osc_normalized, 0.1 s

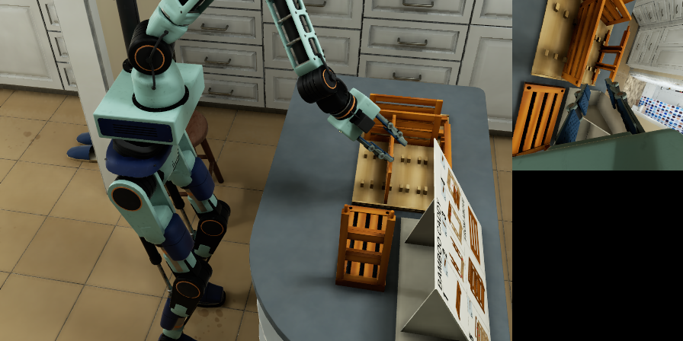R 636 -86 188, 63 25 -74, 55 53 65, 38. Base. Camera 577 -1245 1130, -17 72 -67, 98 20 -4

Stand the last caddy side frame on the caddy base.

[0.062, 0.107, -0.015, -0.143, -0.001, 0.127, 0.46, 0.000, 0.000, 0.000]
